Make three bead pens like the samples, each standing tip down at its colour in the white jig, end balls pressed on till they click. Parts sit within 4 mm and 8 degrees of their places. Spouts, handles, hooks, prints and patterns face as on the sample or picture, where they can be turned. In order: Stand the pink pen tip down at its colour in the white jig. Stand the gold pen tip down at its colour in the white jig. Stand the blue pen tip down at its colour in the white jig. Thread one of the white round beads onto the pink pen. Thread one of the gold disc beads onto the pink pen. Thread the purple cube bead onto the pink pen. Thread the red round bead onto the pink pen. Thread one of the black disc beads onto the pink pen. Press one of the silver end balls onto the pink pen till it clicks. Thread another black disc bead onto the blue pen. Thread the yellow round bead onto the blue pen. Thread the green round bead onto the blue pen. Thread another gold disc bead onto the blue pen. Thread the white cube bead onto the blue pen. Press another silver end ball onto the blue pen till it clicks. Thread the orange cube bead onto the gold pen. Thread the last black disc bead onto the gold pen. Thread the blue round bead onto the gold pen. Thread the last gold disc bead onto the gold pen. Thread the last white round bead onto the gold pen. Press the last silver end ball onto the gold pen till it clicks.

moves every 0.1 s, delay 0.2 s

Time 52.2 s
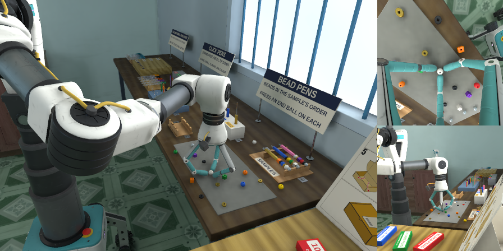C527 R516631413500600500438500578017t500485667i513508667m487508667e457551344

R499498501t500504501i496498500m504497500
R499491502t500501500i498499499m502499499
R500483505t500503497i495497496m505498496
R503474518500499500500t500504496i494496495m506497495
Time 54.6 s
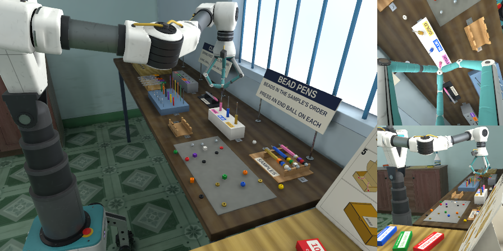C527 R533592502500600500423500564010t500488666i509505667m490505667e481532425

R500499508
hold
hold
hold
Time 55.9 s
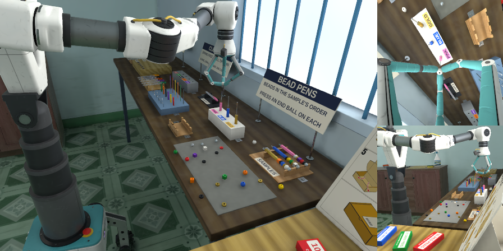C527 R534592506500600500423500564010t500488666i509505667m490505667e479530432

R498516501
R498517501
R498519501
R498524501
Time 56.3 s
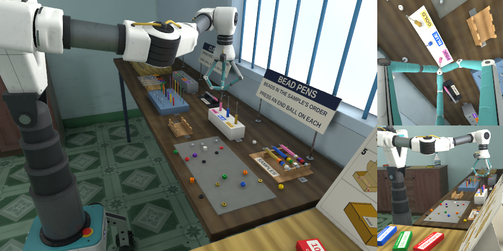C527 R534597506500600500423500564010t500488666i509505667m490505667e479532432

R498528500
R498527501500499500500
R498521500
R499512500
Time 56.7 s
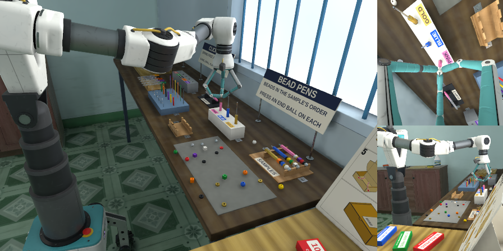C527 R533607506500600500423500564010t500488666i509505667m490505667e477537433

hold
hold
hold
hold
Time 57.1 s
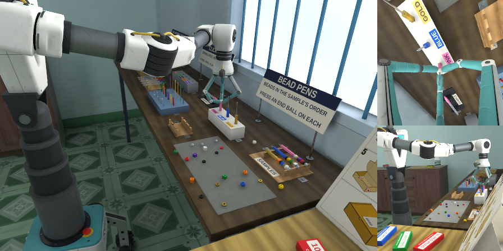C527 R534611506500600500422500563010t500488666i509505667m490505667e477539433

R498499501t500502499i498499499m503499499
R498500501t500501500i499500500m501500500
Rt500499500i501500500m499500500
Rt500498500i501500500m499500500
Rt500497500i502501500m498501500
R499498500t500497500i502502500m498502500
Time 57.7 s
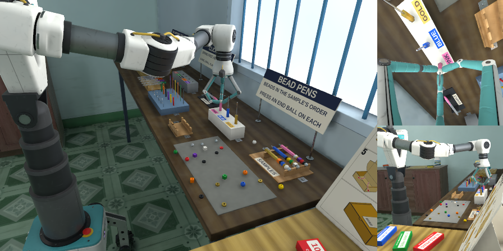C527 R533611506500600500422500563012t500488666i510506667m489506667e476539433

R499491500t500492500i508505500m492505500
R499482500t500487501i512507500m489507500
R499467500t500491501m491505500
R498455500e507477498
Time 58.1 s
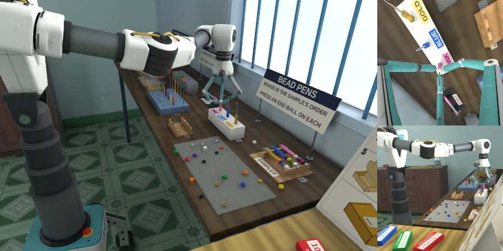C527 R533610506500600500422500563021t500482666i514508667m485509667e477539433

R499446495t500499500m498501500
R501446488500499500500
R505462470500497500500
R508482452500496500500
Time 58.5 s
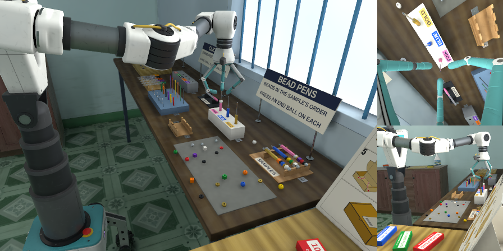C527 R534594505500600500422500563042t500473667i524514667m476514667e480530430

R510501441499495500500
R511510438500495500500
R510516439499494500500
R510521440499494500500e500512449
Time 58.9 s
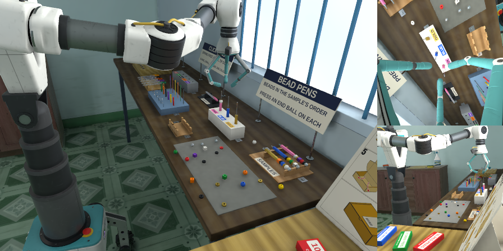C527 R536588492501600500420500560043t500472667i524514667m476514667e483531417

R510523442499494500500
R510524442500495500500
R510524442500495500500
R510524441500495500500
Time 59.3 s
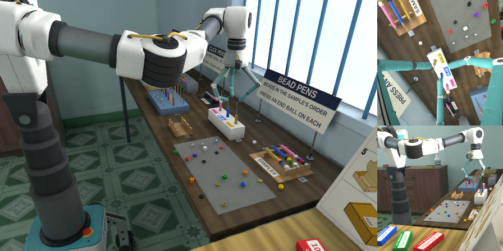C527 R540595470501600500416501554043t500472667i524514667m476514667e483536399

R510523442500494500500
R510523442499494500500
R510523442499494500500
R510523441499495500500
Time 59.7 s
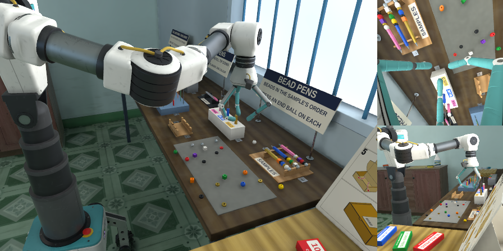C527 R544604450501600500413501549043t500472667i524514667m476514667e480540383

R510523441500495500500
R510523442500495500500e488502469
R510523444500495500500
R509522448500495499500
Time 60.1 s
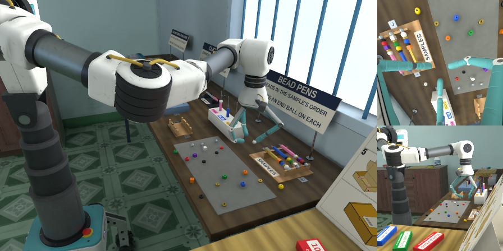C527 R547612429501600500410501543043t500472667i524514667m476514667e475542370

R507521458
R505518469499498499500
R503514481
R501510488
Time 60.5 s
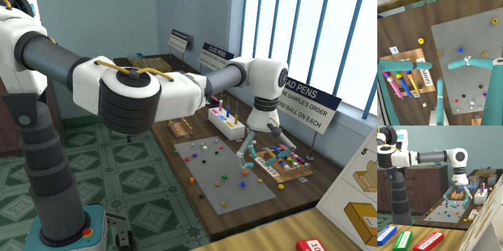C527 R551622409501600500407501537043t500472667i524514667m476514667e471544360

R500507493500500500500
R500504496
hold
hold
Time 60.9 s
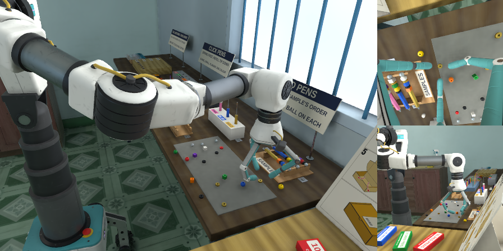C527 R552626404501600500407501537043t500472667i524514667m476514667e470544360

hold
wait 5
R498504501t500503500i498499500m502499500
R498510502t500505500i496498500m504498500
R498513502t500505500i496497500m504498500
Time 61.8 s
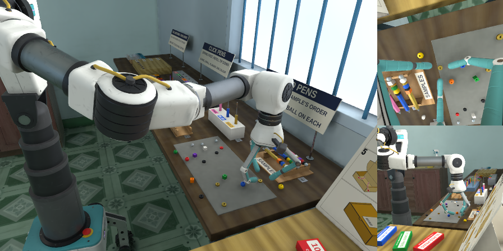C527 R552626404501600500407501537043t500472667i524514667m476514667e470545360

R499511501t500505500i496497500m504498500
R499506501t500505500i496498500m504497500
Rt500505500i496498500m504497500
Rt500505500i496498500m504498500
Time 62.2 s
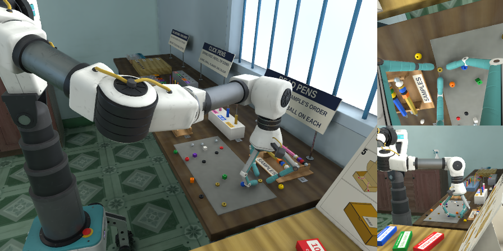C527 R552630404501600500407501537031t500479667i519511667m480512667e470546361

Rt500505501i496498501m504498501
Rt500505500i496498501m504498501
Rt500505500i496498501m504498501
R499500500t500501499i496497500m504498500
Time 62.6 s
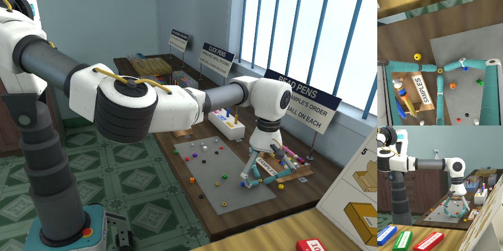C527 R552631404501600500407501537017t500486668i513508667m486508667e470547361

Ri496497500m504497500
Ri496497500m504497500
R498499500t500502499i499500500m501500500
R499496500t500503499
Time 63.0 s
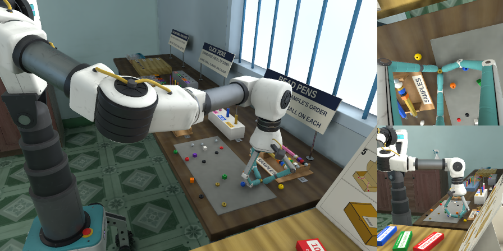C527 R552631404501600500407501537010t500487668i509505667m490506667e470547361

R499492500
R498487500t500502499
R498485500i499499499m501499499
R499489501
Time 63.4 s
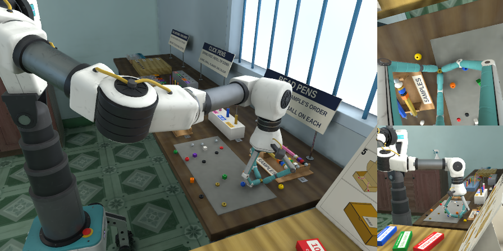C527 R552631404501600500407501537010t500488667i509505667m490506667e470546361

hold
R499497501t500501500
hold
hold
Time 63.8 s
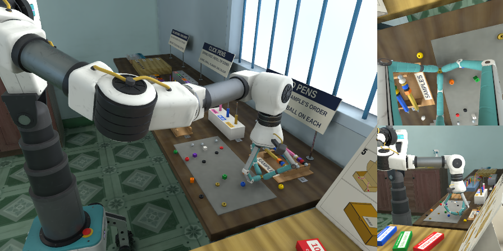C527 R552627404501600500407501537010t500488667i509505667m490506667e470545360

hold
R496497507
R493496515500501500500
R487495528500502500500
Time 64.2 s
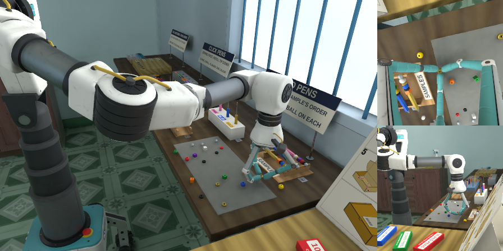C527 R552627404501600500407501537010t500488668i509505667m490506667e470545360

R483494539500504500500
R479493548500504500500e505503514
R477492554500505500500e507503518
R475491557500505500500e507503521
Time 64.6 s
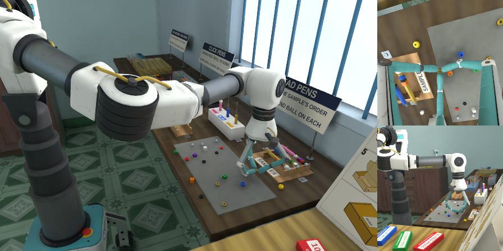C527 R548626414501600500408501540010t500488668i509505667m490506667e471546363

R475491557500505500500
R476491554500505501500
R478493549500505501500
R483494539
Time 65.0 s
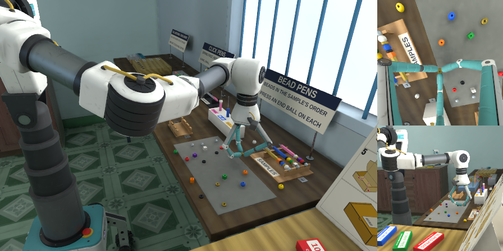C527 R541623431501600500410501544010t500488668i509505667m490506667e473547368

R488495527500503500500
R493497515
hold
hold
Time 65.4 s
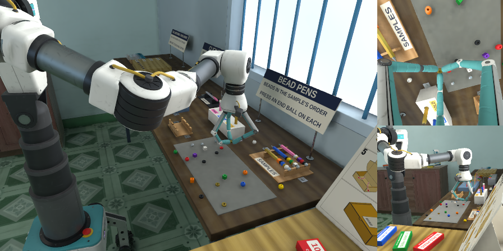C527 R535622446500600500413501549010t500488668i509505667m490506667e475549376

hold
R498493507
R498487515500501500500
R498478528500503500500
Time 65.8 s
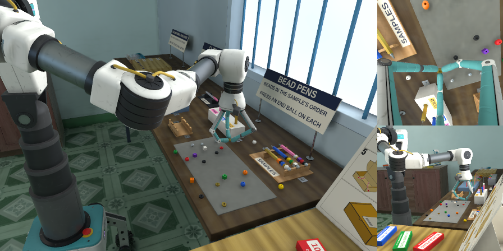C527 R534621447500600500413500549010t500488668i509505667m490506667e475549377

R498470539500505500500
R498464548500506500500
R498460552500506500500
R497458554500506500500
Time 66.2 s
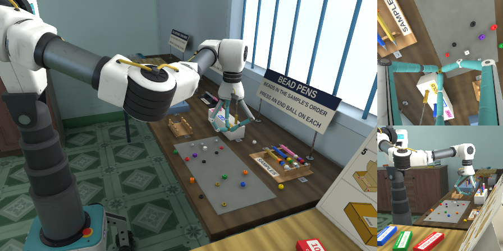C527 R534614457500600500415500553010t500488668i509505667m490506667e477547383

R497458555500506500500
R497459555500507500500
R497462555500506500500
R497471556500505499500e501476554
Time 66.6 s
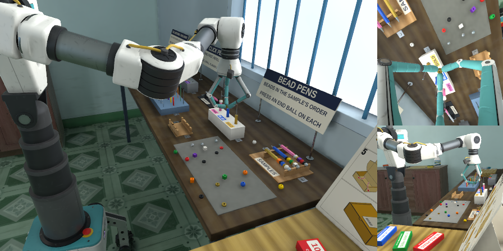C527 R534600476500600500419500559010t500488668i509505667m490506667e481541399

R497481555
R497491548
R498496539
R498498528
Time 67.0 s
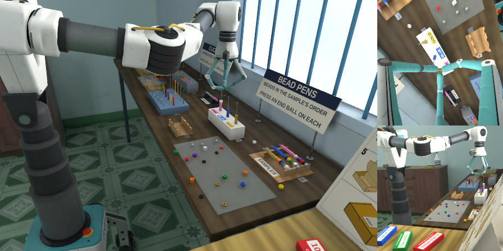C527 R534591495500600500422500563010t500488668i509505667m490506667e482533418

R498499519
R498499512
R498499508
R499499505
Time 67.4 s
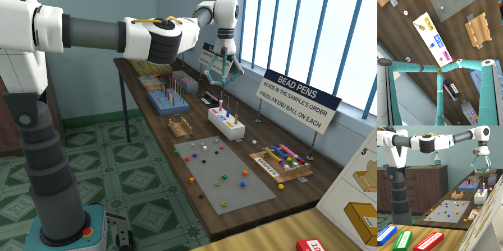C527 R534590505500600500422500563010t500488668i509505667m490506667e480530430

hold
hold
hold
hold
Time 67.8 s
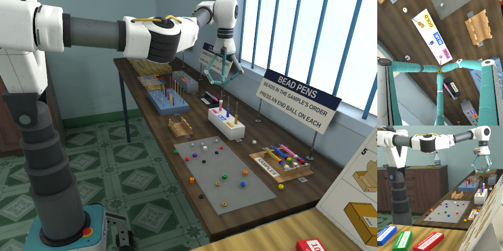C527 R534591506500600500422500563010t500488668i509505667m490506667e479529432

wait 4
R497504501
R496509501
R496515501
R497517501
R498517501
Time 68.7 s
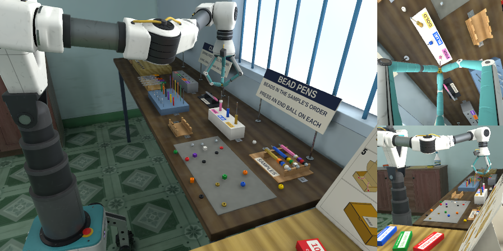C527 R533593506500600500422500563010t500488668i509505667m490506667e479530432

R498516501
R498519500
R499522500
R499522500
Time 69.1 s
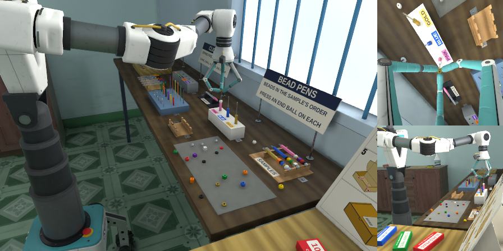C527 R533599507500600500422500563010t500488668i509505667m490506667e478534432

R498518500
R498511501
hold
hold
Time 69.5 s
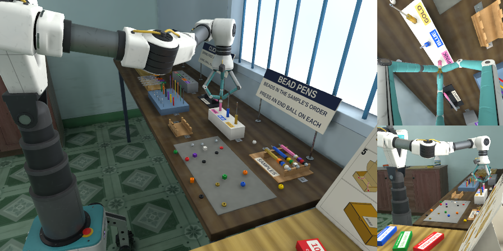C527 R533606507500600500422500563010t500488668i509505667m490506667e477537433

hold
hold
Rt500501500m501500500
R499500500t500501500i499500500m501500500
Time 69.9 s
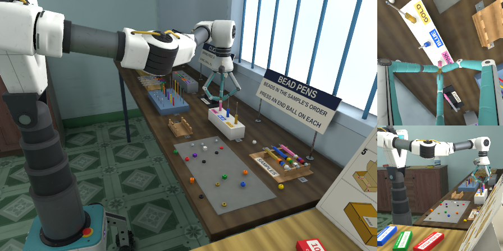C527 R533607507500600500422500563010t500488668i509505667m490506667e477538433

Rt500499500i501501500m499500500
Rt500498500i502501500m498501500
Rt500497500i503501500m497501500
R498498500t500496500i504502500m497502500
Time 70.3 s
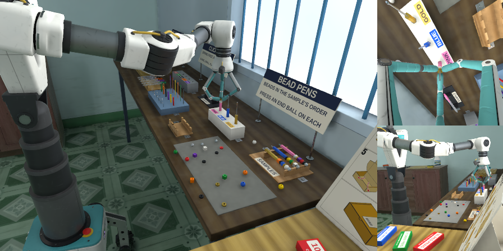C527 R533608506500600500422500563012t500487668i510506667m489506667e477538433

R498491500t500492500i508504500m493504500
R498481500t500488500i511507500m489507500
R499465501t500490500
R498455499500501500500i505503500m495503500e506477498
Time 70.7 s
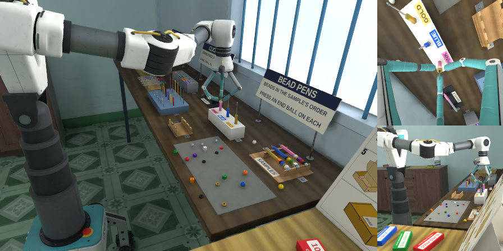C527 R533605506500600500423500563032t500477668i519511667m481511668e477537432

R494458489500505500500
R488472475500510500500
R483494460500516501500
R480512451500520501500
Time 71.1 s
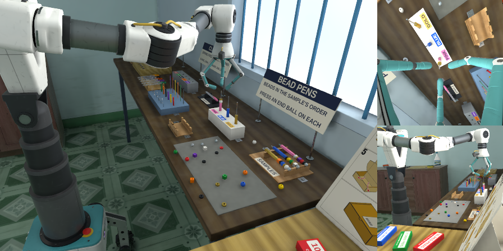C527 R532593505501600500425501566043t500472668i524514668m476514668e479532430

R479522446500522501500e503525437
R477526445500522500500e501519436
R477526445500522501500e496517436
R476527445499522501500
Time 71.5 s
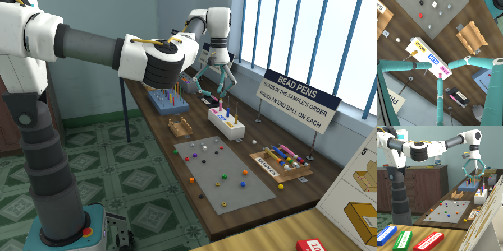C527 R526597488501600500442500582043t500472668i524514668m476514668e481540411

R477527445500523501500
R477527446500523501500
R477527445500523501500
R477526446499522501500
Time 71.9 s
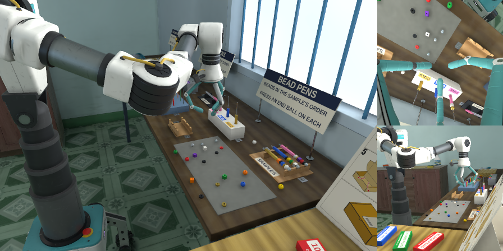C527 R518607468501600500466500594043t500472668i524514668m476514668e479547388

R477526447499521500500
R478525450499520500500
R482524458500516500500
R487521469500510501500
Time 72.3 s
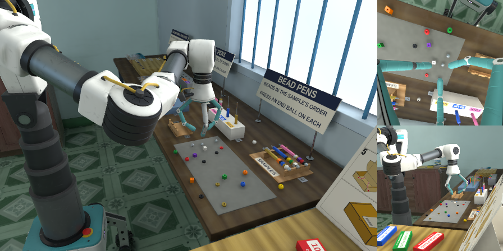C527 R510616449500600500492500600043t500472668i524514668m476514668e470554369

R491516480499505501500
R494511488
R496508494499501500500
R497505496
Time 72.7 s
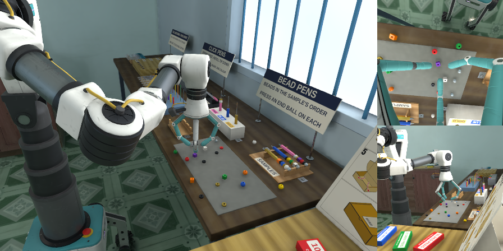C527 R505623438500600500505500600043t500472668i524514668m476514668e463557358

hold
hold
hold
hold
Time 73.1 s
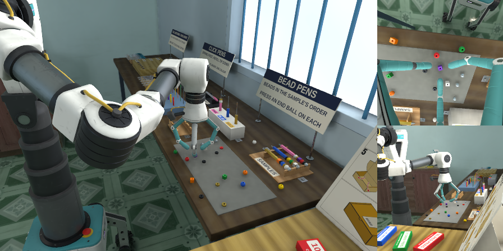C527 R504625437500600500505500600043t500472668i524514668m476514668e462557356

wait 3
R500505501t500506500i496498500m504497500
R500510501
R500513501t500506500i496498500m504497500
R500511501t500506500i496497500m505498500
R499507501t500506500i496497500m505498500
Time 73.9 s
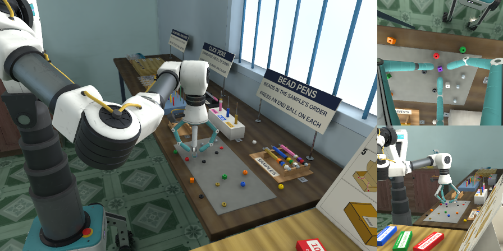C527 R505628437500600500505500600032t500478668i520512667m480511668e461558357

Rt500506500i496498500m505498500
Rt500506500i496498500m504497500
Rt500506500i496498500m504497500
Rt500506500i496498500m504497500
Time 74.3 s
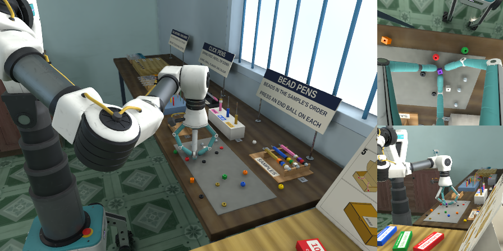C527 R505631437500600500505500600020t500486668i516509667m486509668e461559357

Rt500506500i496498500m504498500
Rt500501499i499499499m501500499
R500498500t500502497i496497497m504498497
R500491501t500503497m505497497
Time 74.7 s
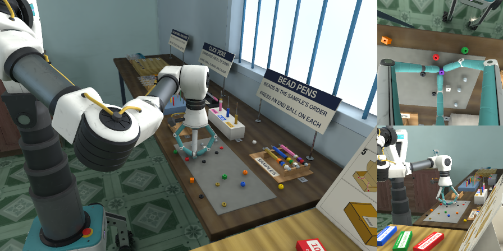C527 R505630437500600500505500600011t500492669i512508668m489506668e461559357

R500483503500499500500m504498498
R503475512500494500500
R507472522500489500500
R512472532500483500500
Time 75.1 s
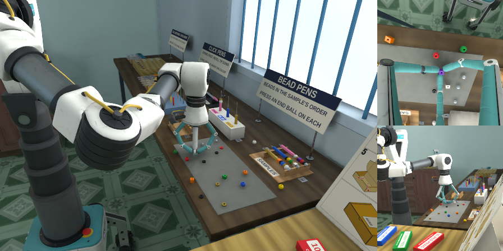C527 R505626438500600500503500600010t500492667i512507667m490506667e462558357

R514475538500480500500
R515477540500478500500
R514477541500478500500
R515477541500478499500e520483536
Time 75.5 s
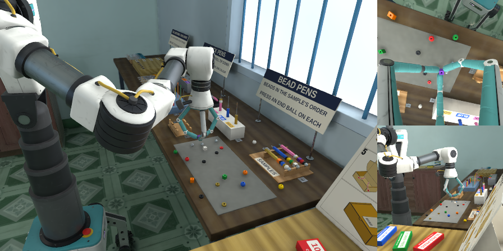C527 R510618448500600500484500599010t500492667i512507667m490506667e468555365

R515477541500478499500
R515478541500478499500
R515477541501478500500
R514478540501478500500
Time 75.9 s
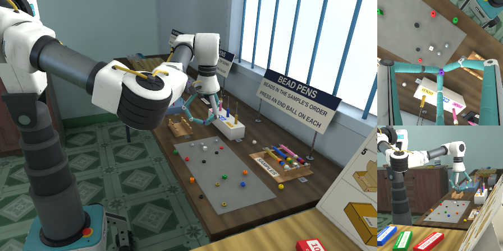C527 R516611462500600500459500591010t500492667i512507667m490506667e475550378

R515477540500478499500
R515477540500478499500
R515477541500478499500
R515477541500478499500
